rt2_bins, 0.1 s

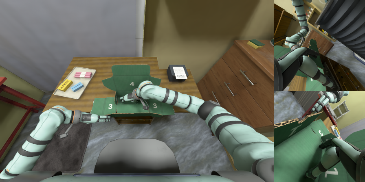R 413 49 773, 16 1 -99, 5 100 2, 81, tips 13 -8 102, 17 85 105, 3 90 106. L 288 200 795, 17 -23 -96, -4 97 -24, 81, tips 13 11 103, 18 -90 104, 3 -90 105. Base. Head 0 48. Camera 153 1 1317, 54 0 -84, 0 -100 0

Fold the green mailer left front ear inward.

0 128 128 128 128 128 128 41 128 128 128 128 128 128 128 128 128 135 134 128 132 131 127 0 128 128 128 128 128 128 128 128 128 128 128 128 128 128
